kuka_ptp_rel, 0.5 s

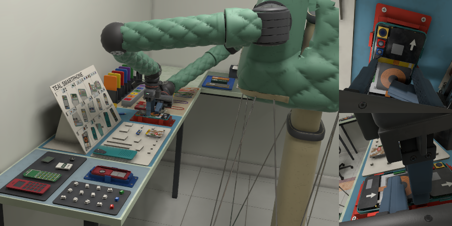R joints 39 61 -79 109 146 -35 74, 558 -159 48, -1 95 -31, 100 1 0, 0. L joints 82 10 -116 102 76 -65 97, 589 -150 48, 0 0 -100, 0 -100 0, 60. Torso joints 830. Base. Camera 93 1714 723, 20 -92 -33, -97 -23 7

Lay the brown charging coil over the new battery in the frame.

R: PTP_REL {A1 0.70, A2 2.19, A3 0.50, A4 2.12, A5 -0.04, A6 -0.39, A7 1.08}
L: PTP_REL {A1 1.93, A2 6.18, A3 -1.23, A4 5.52, A5 -1.05, A6 0.79, A7 -0.70}
L: GRIP(87.3)
